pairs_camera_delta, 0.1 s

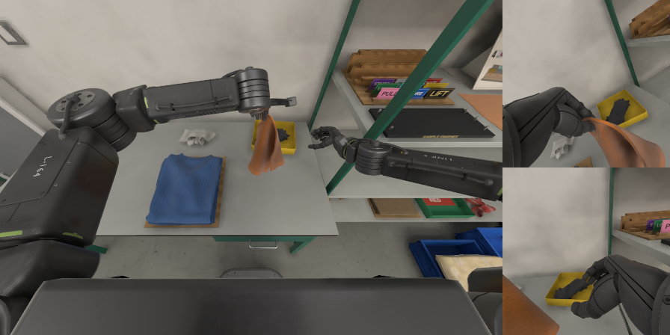R 217 -96 589, -65 9 76, 36 -84 41, 41, tips 13 13 104, 18 67 105, 3 67 105, -10 67 102, -23 68 92. L 42 -162 525, 17 42 89, 3 90 -43, 0, tips 12 -34 105, 19 -44 106, 3 -40 106, -10 -38 102, -24 -40 91. Base. Head 0 54. Camera 860, 0 -58 -82

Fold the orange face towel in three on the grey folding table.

R: position x=-4 y=+24 z=-4 rotation rx=+3.2 ry=+2.0 rz=+9.5 grip=-6 thumb thumb_x=+0 thumb_y=+2 thumb_z=+0 index index_x=+0 index_y=-2 index_z=+0 middle middle_x=+0 middle_y=-1 middle_z=+0 ring ring_x=+0 ring_y=+0 ring_z=+0 little little_x=+0 little_y=+0 little_z=+0 | L: position x=+0 y=+0 z=-1 thumb thumb_x=+6 thumb_y=-37 thumb_z=-21 index index_x=-4 index_y=+20 index_z=-10 middle middle_x=+2 middle_y=+11 middle_z=-7 ring ring_x=+0 ring_y=+0 ring_z=+0 little little_x=+0 little_y=+0 little_z=+0 | base forward=+0 left=+0 turn_left=+0.0
